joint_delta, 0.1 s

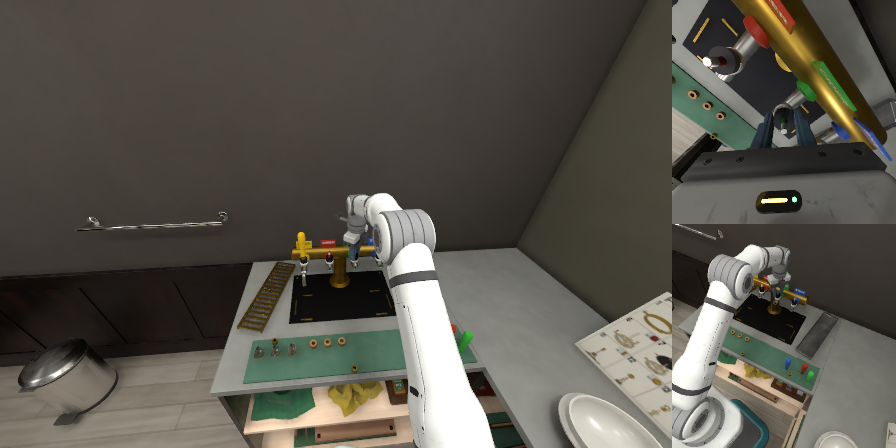R joints -15 48 66 0 66 -50, 711 179 228, 0 0 -100, 91 -43 0, 29. Torso joints 552. Base. Camera 13 162 806, 84 11 -53, 13 -99 0

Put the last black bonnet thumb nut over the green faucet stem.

R500500504500496780472 B500500500
